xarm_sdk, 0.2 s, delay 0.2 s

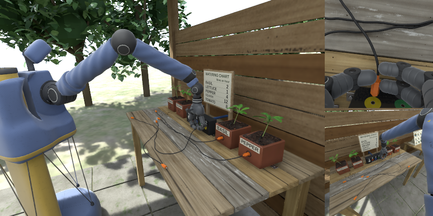R 409 -1006 43, 0 0 -100, 64 77 0, 2, tips 0 -15 158, 15 8 159, -15 12 160. Base. Camera -627 -1304 524, 85 44 -29, 44 -89 -7
arm.set_servo_cartesian([408.6, -1006.4, 43.4, 179.8, 0.0, 140.5])
arm.set_gripper_position(14)
arm.move_thumb(0.0, -14.8, 157.8)
arm.move_index(15.2, 8.4, 159.2)
arm.move_middle(-15.2, 11.9, 160.5)
base.move(0.0, 0.0, 0.0)

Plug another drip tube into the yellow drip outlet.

arm.set_servo_cartesian([419.2, -1017.2, 43.0, 179.6, 0.5, 140.5])
arm.set_gripper_position(0)
arm.move_thumb(0.0, -12.6, 157.2)
arm.move_index(15.2, 7.8, 158.8)
arm.move_middle(-15.2, 9.0, 159.2)
